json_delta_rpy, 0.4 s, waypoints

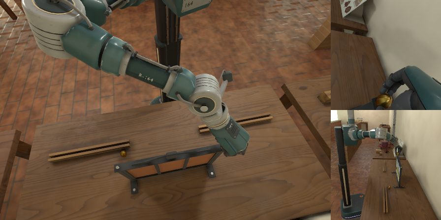R 575 -169 278, -1 -1 -100, 89 47 -1, 21, tips 15 28 124, 23 64 125, 6 64 125, -10 42 56, -22 42 51. Base. Camera 639 -394 775, -45 21 -87, 48 88 -3

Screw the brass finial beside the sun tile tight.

{"arm": {"position": {"x": 1.4, "y": 0.4, "z": 0.5}, "rotation": {"roll": -0.2, "pitch": -0.6, "yaw": -38.6}, "grip": 0.07, "thumb": {"thumb_x": 1.6, "thumb_y": 13.6, "thumb_z": -3.8}, "index": {"index_x": -0.9, "index_y": -6.0, "index_z": -1.6}, "middle": {"middle_x": 0.3, "middle_y": -7.1, "middle_z": -2.3}, "ring": {"ring_x": -0.1, "ring_y": 0.2, "ring_z": -0.1}, "little": {"little_x": 0.9, "little_y": -1.8, "little_z": 1.4}}, "base": {"forward": 0.4, "left": 0.1, "turn_left": 0.0}}
